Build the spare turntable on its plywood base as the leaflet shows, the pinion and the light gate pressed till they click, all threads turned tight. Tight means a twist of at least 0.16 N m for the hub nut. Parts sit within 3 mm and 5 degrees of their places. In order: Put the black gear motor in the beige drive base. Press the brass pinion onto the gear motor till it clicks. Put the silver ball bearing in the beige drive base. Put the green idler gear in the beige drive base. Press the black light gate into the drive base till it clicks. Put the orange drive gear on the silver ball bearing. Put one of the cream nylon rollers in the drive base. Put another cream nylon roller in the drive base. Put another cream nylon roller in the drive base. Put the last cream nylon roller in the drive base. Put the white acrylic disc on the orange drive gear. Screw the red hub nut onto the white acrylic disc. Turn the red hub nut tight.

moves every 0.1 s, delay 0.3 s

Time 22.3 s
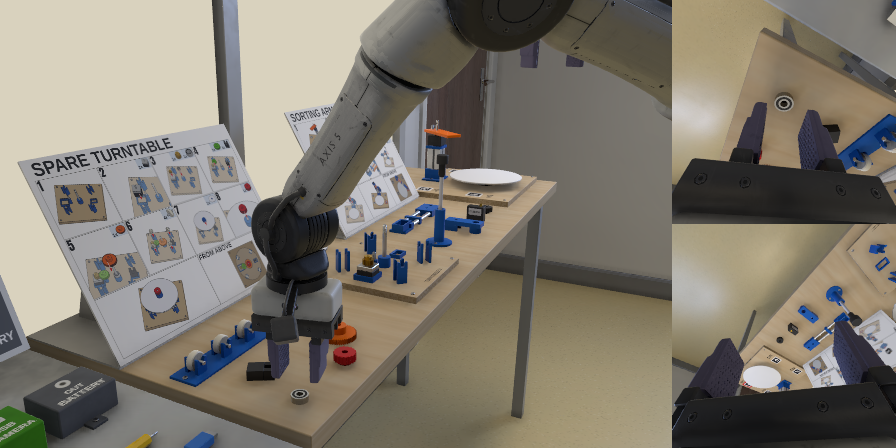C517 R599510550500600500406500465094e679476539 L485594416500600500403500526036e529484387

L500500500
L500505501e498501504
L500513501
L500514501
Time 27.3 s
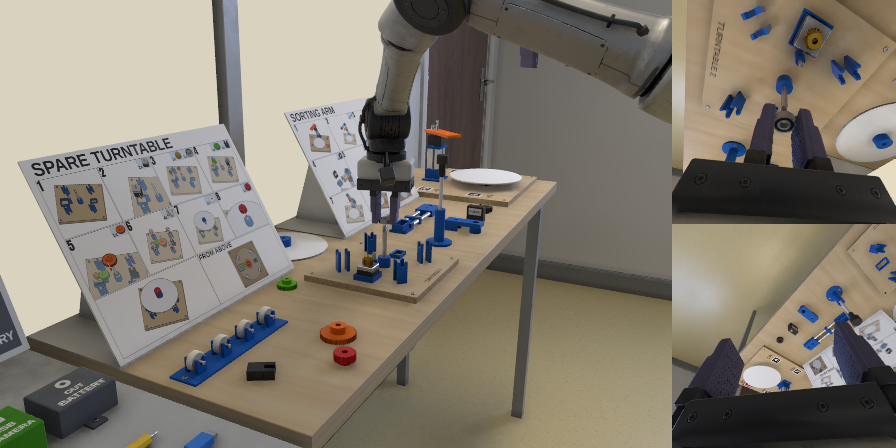C517 R599510550500600500406500465094e679476539 L519577521500600500403500525021e530480458

hold
hold
hold
L500509500
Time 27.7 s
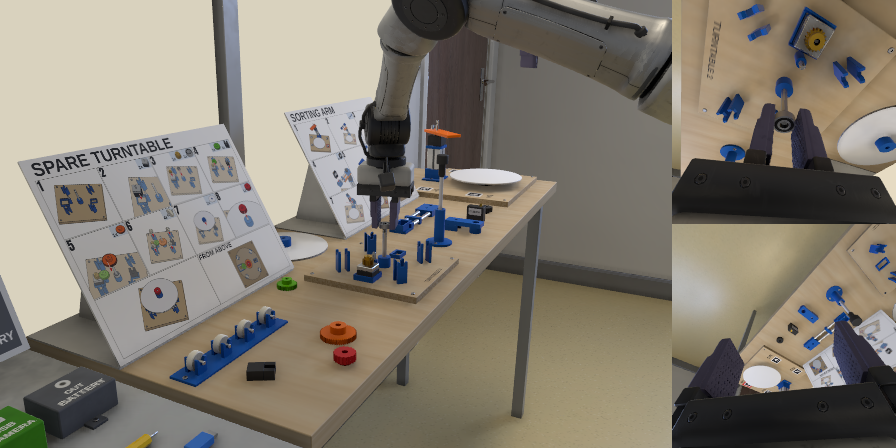C517 R599510550500600500406500465094e679476539 L519579521500600500403500525021e530481459

L500518500e501507509
L500523500
L500523501
L500522500
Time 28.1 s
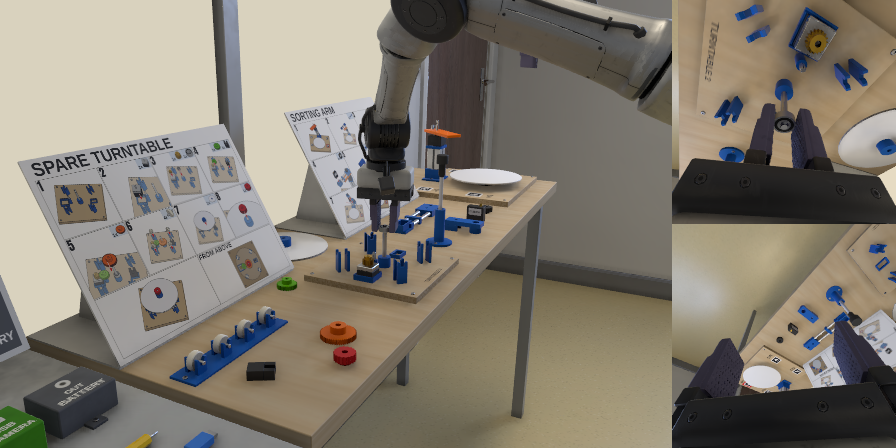C517 R599510550500600500406500465094e679476539 L519582521500600500403500525021e530482459

L500519500
L500511500
hold
L500501500
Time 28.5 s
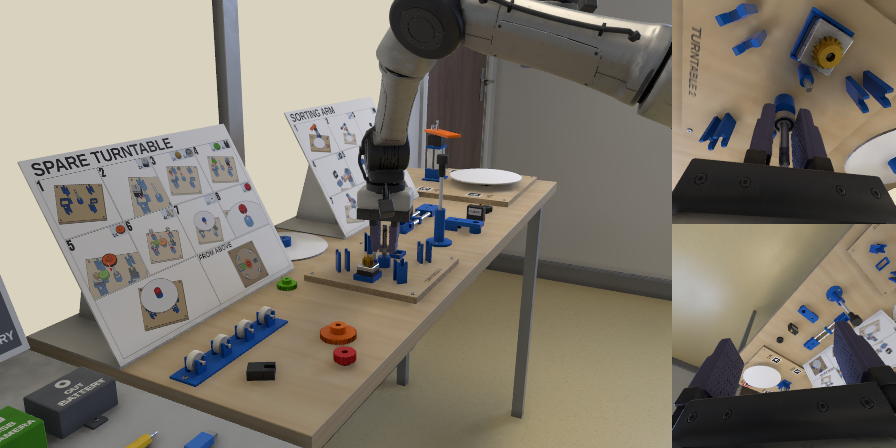C517 R599510550500600500406500465094e679476539 L519591521500600500403500525021e530487463

hold
L500501500500500500511
hold
hold
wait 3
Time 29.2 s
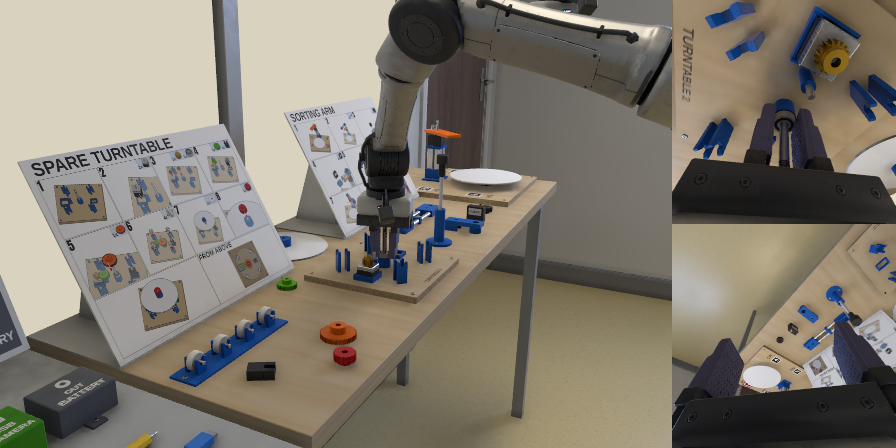C517 R599510550500600500406500465094e679476539 L519593521500600500403500525021e530489464

L500497500
L500487500
L500476500
L499466500
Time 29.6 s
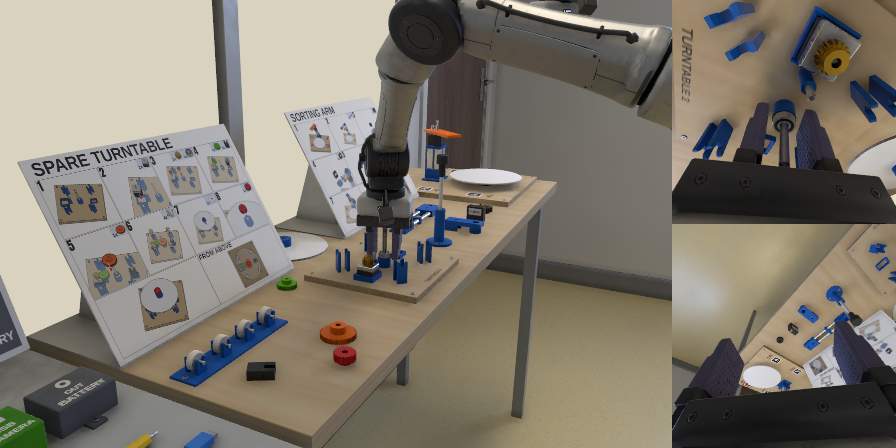C517 R599510550500600500406500465094e679476539 L519593521500600500403500525032e530489464

L500463500
L500467500e504480490
L500474500
L500486500
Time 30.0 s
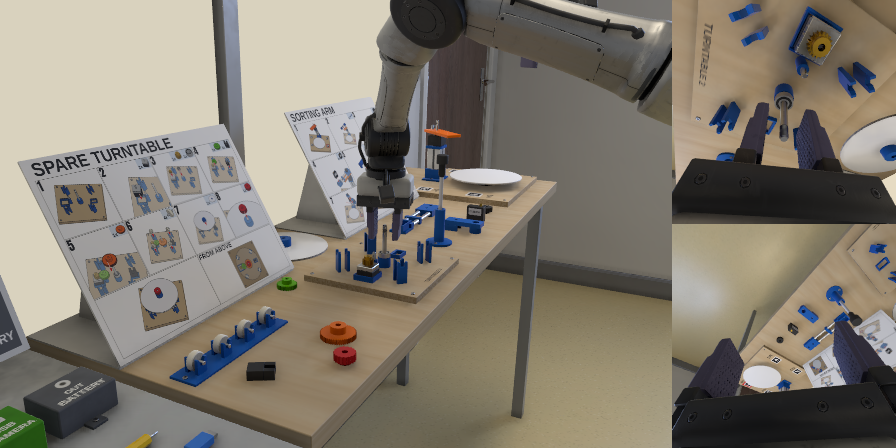C517 R599510550500600500406500465094e679476539 L519582521500600500403500525032e530484461

L500496500
hold
hold
L499499500
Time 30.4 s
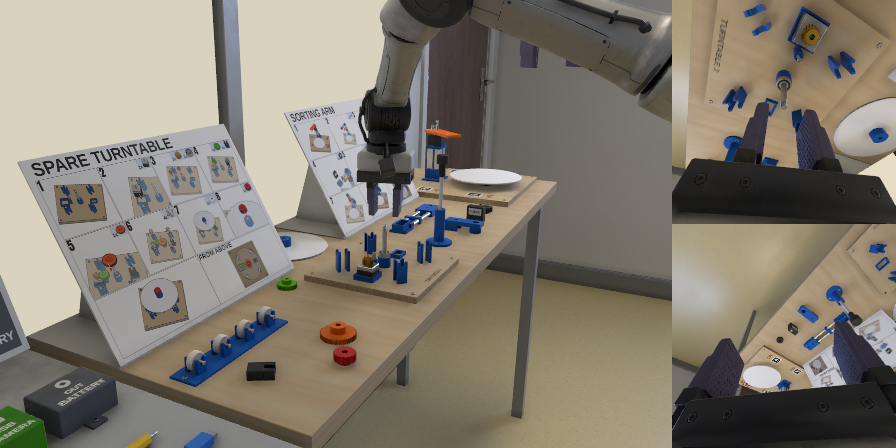C517 R599510550500600500406500465094e679476539 L519573521500600500403500525032e531477457

L496497498500500501500
L490493494
L482488490501500502500
L475483486502500503500e493498476
L469480480501500504500e491499470
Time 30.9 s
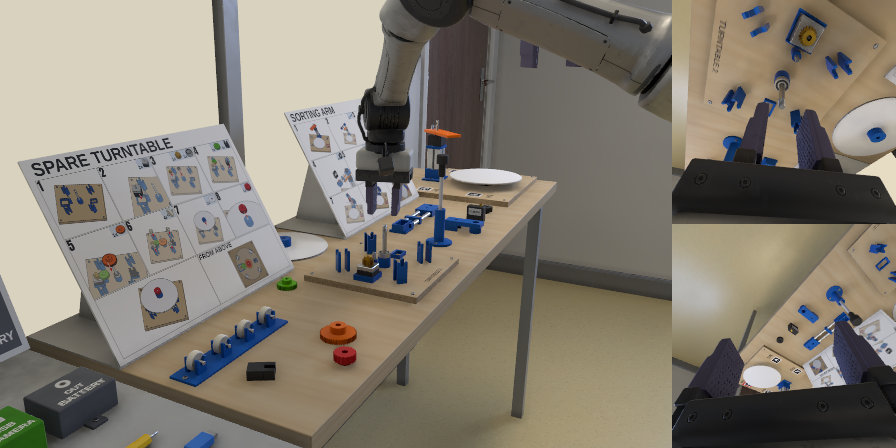C517 R599510550500600500406500465094e679476539 L518572521499600500403499525032e531477457

L464478475501500505500e491500465
L461477470501500505500e491501461
L460478464501499505500e491505456
L459479459501499505500e491510453
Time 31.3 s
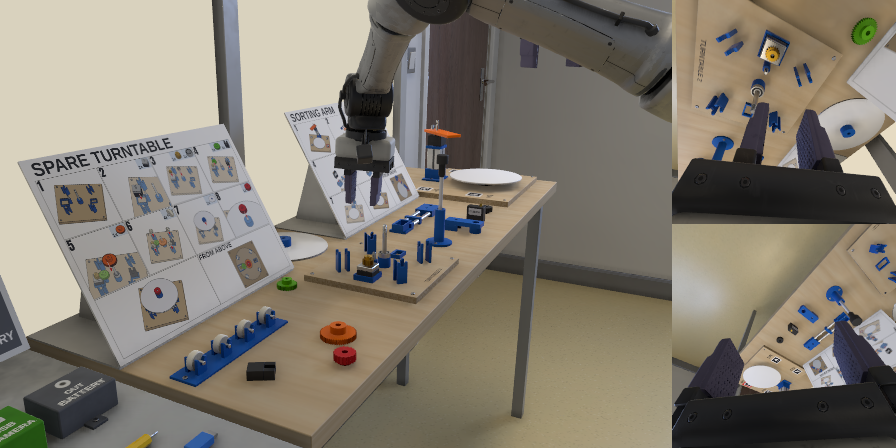C517 R599510550500600500406500465094e679476539 L507564514495600502403494525032e528476447

L461484455500499504500e492516451
L463489453500499503500e493522451
L467495453500500503500e494528453
L471502454499500502500e495535457
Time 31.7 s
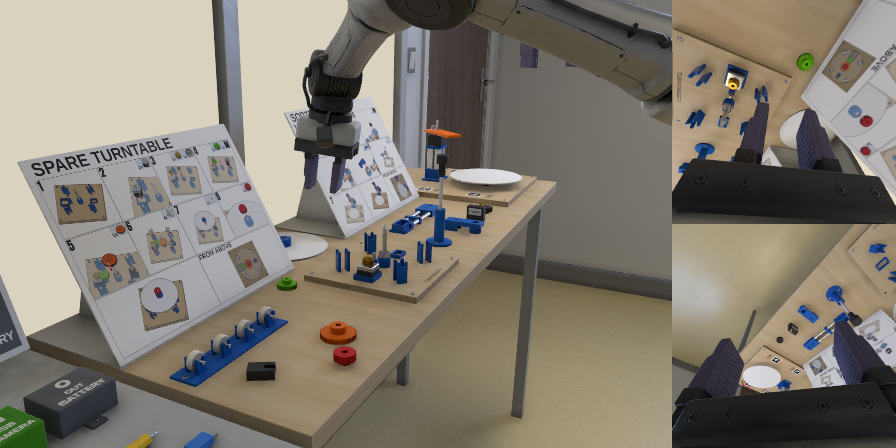C517 R599510550500600500406500465094e679476539 L489555499488599504404487524032e524479429

L477510457499500500500e496540463
L482517462499501499500e497545469
L488522470498502498500e498551477
L493527479498503497500e499553485
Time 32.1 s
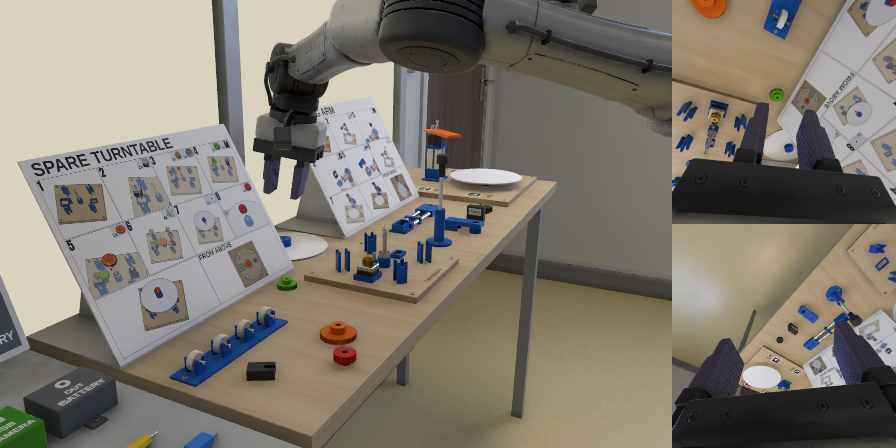C517 R599510550500600500406500465094e679476539 L475554479485599504404485524032e521490409

L498530488499504497500e501552493
L502530497499505497500e502552500
L506528505498506496500e502549509
L508526513498506496500e503545515
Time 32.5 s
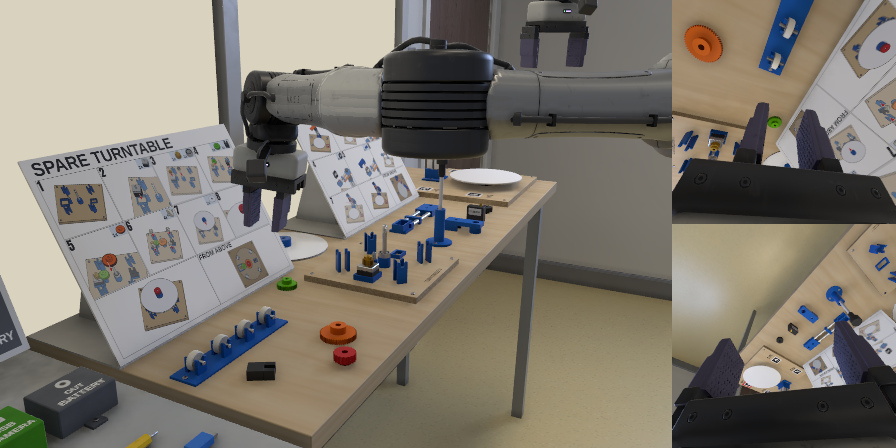C517 R599510550500600500406500465094e679476539 L471564468489599503405489528032e520511398

L510523518499506496500e504541518
L512519522499507497500e504536522
L512515523499507498500e504530523
L512512523499506498500e504525523
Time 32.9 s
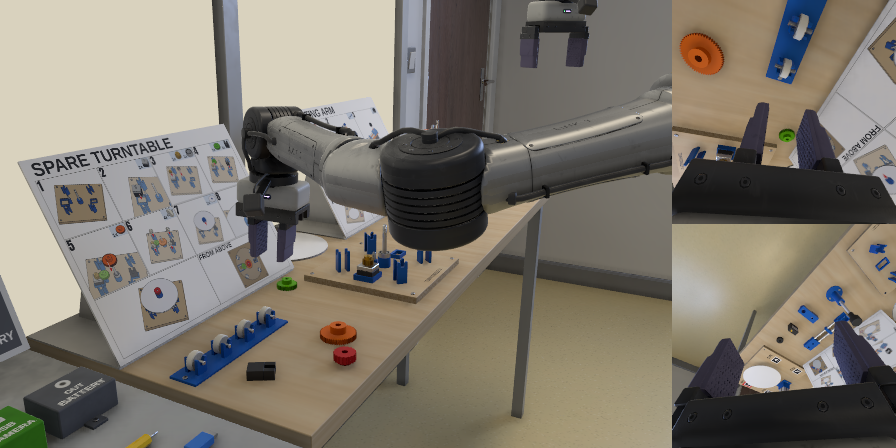C517 R599510550500600500406500465094e679476539 L473575471495600501407495536032e521532401

L511508521499505498500e503519521
L509506519500505498500e503515519
L507503515500504499500e503512515
L505502510500503500500
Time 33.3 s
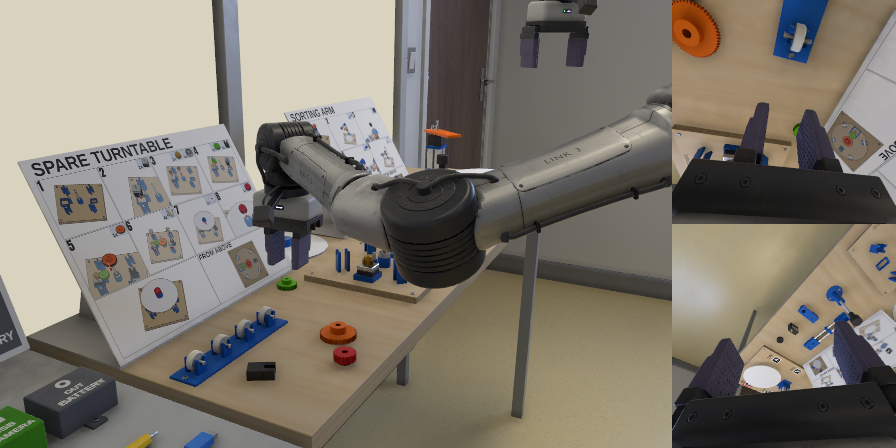C517 R599510550500600500406500465094e679476539 L479581480499600500411499545032e522545411

L503501505
hold
hold
hold
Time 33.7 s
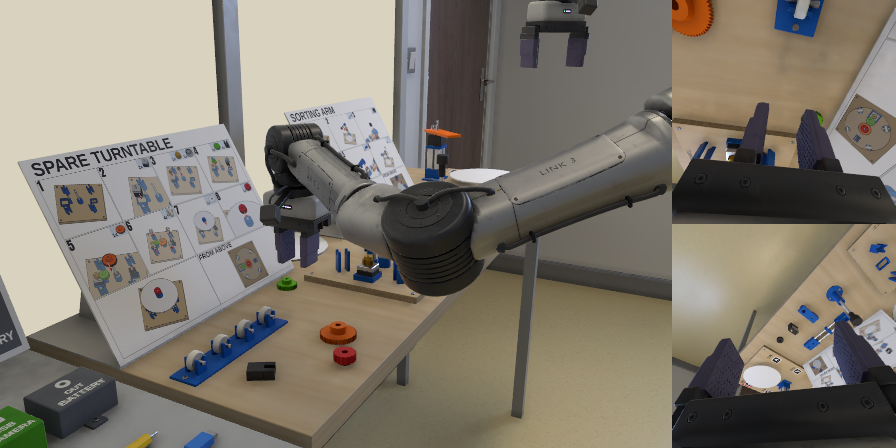C517 R599510550500600500406500465094e679476539 L481583486500600500413500550032e524551417

L497491509
L493485518500500499500
L488491531
L485504538
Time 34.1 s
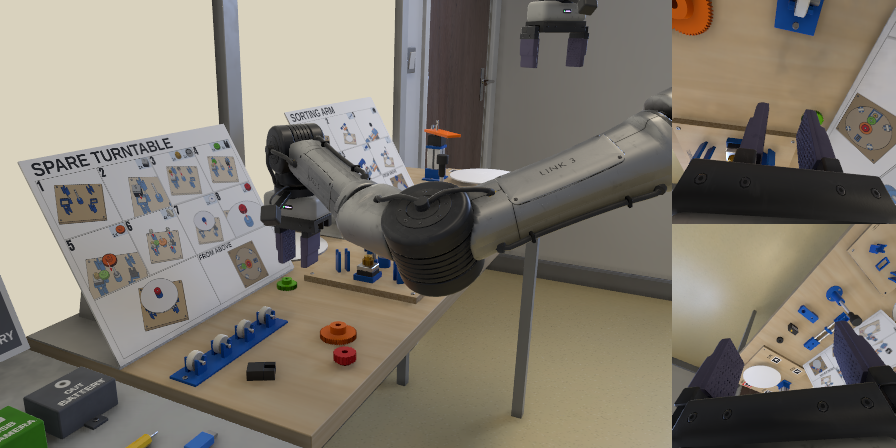C517 R599510550500600500406500465094e679476539 L481583486500600500413500550032e524551417

L489521533
L493532522
L496534510
L498528503
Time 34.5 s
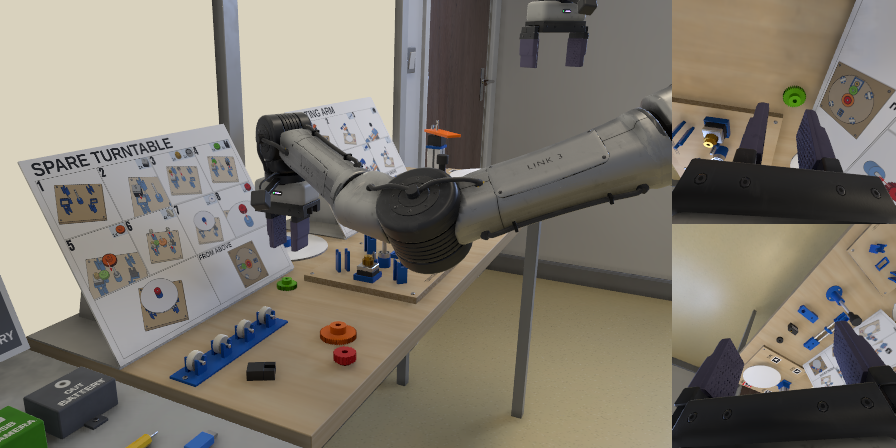C517 R599510550500600500406500465094e679476539 L477581500501600500413501550032e524550432

L499517500
hold
hold
hold
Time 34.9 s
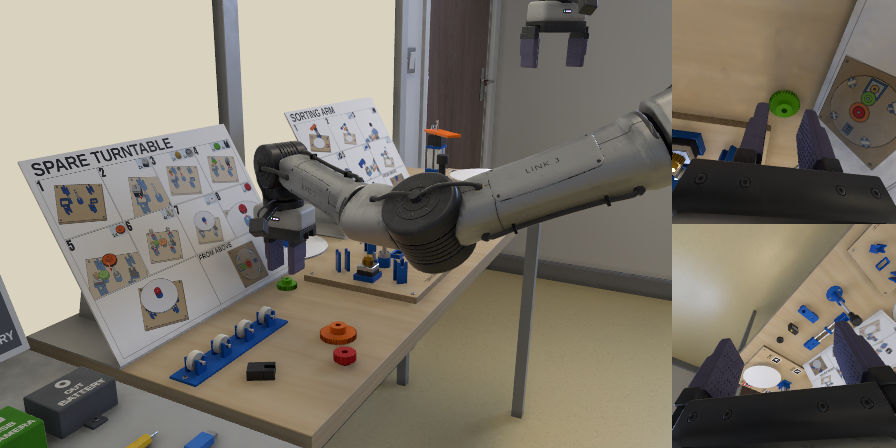C517 R599510550500600500406500465094e679476539 L475593504501600500413501550032e526553440

L500509500
L500516501
L501513501
hold
hold
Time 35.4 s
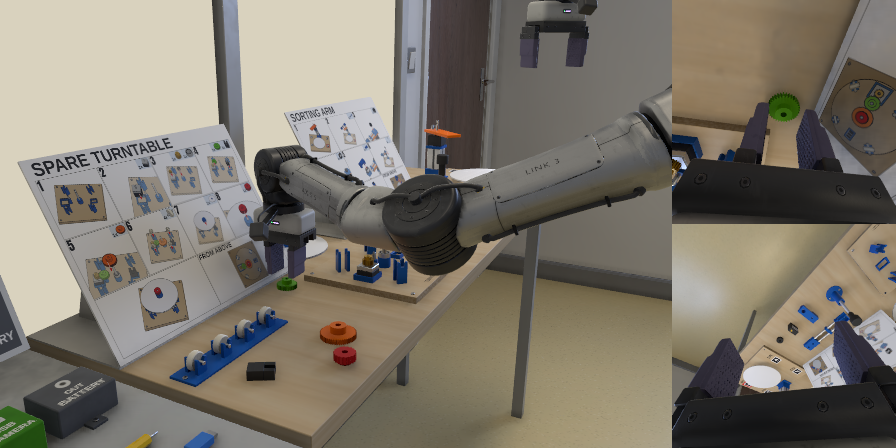C517 R599510550500600500406500465094e679476539 L475595504500600500413500550032e527554440

L499500500
L500501500500500500475
hold
hold
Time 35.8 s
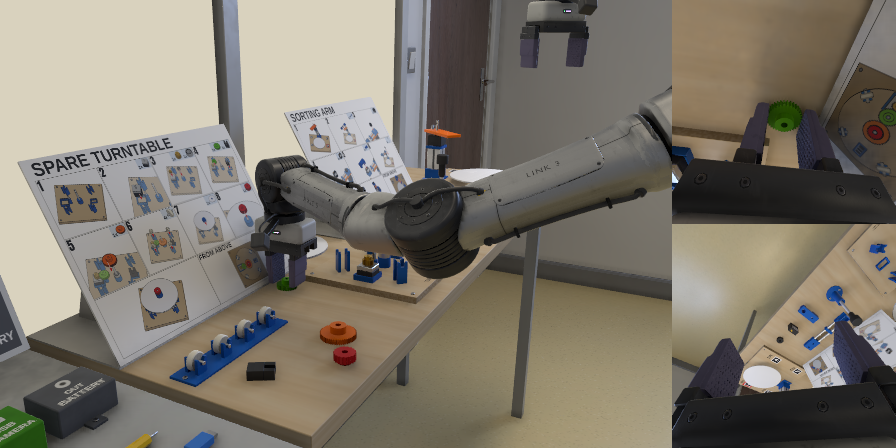C517 R599510550500600500406500465094e679476539 L475598504501600500413500550032e527555441

hold
hold
hold
L500497500
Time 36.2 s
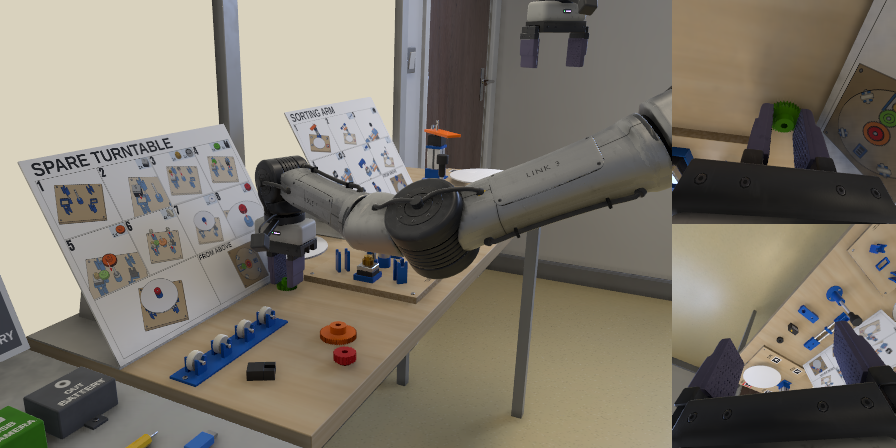C517 R599510550500600500406500465094e679476539 L475599504501600500413500550019e527555441

L501487500
L503474501
L511465503
L521463505
